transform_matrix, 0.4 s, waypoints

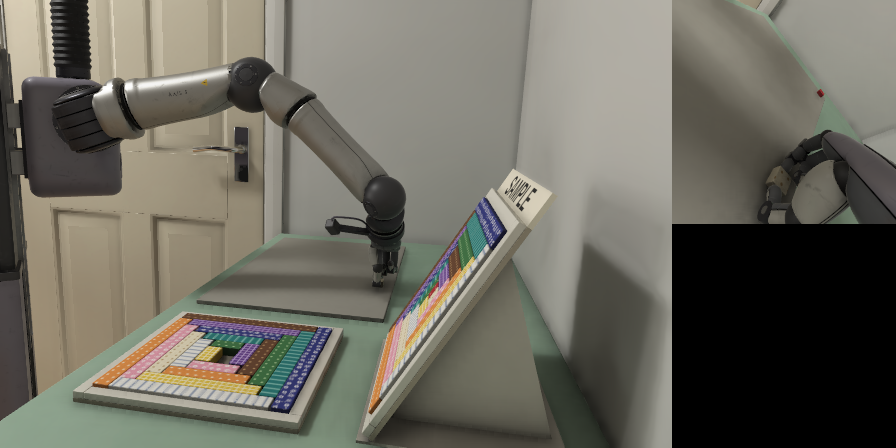R 525 -379 9, 0 0 -100, 63 78 0, 9, tips 15 23 91, 15 52 92, 5 37 62, -9 34 55. Base. Camera 18 -1165 302, 46 87 -19, 89 -46 3
matrix: -0.777 0.629 0.000 0.525 0.629 0.777 -0.001 -0.379 -0.001 0.000 -1.000 0.009; gripper: 0.009; thumb: 0.015 0.023 0.091; index: 0.015 0.052 0.092; middle: 0.005 0.037 0.062; ring: -0.009 0.034 0.055
base: 0.000 0.000 0.000

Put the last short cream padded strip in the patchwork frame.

matrix: -0.776 0.631 -0.001 0.523 0.631 0.776 0.000 -0.380 0.000 0.000 -1.000 0.020; gripper: 0.000; thumb: 0.015 0.026 0.089; index: 0.015 0.048 0.090; middle: 0.005 0.037 0.058; ring: -0.009 0.034 0.052
base: 0.000 0.000 0.001
